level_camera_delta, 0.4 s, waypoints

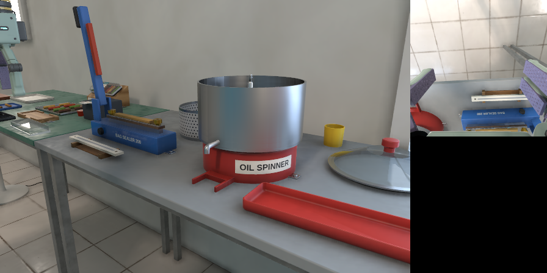R -395 88 626, 0 100 0, -72 0 70, 120. Base. Camera 1048, 0 29 96, 100 2 0

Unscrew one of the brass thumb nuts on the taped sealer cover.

R500500500 B509493502
